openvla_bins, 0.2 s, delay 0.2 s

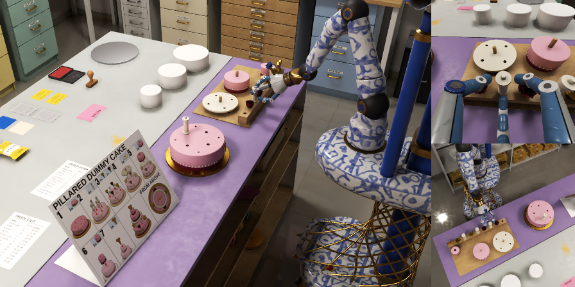R 180 -222 2196, -77 27 58, 58 -9 81, 46, tips 0 -31 147, 27 16 147, -27 16 146. Base. Camera 1245, 0 -80 -60

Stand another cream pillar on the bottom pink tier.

128 128 128 128 128 128 64 128 134 129 125 126 129 130 127 128 128 128 128
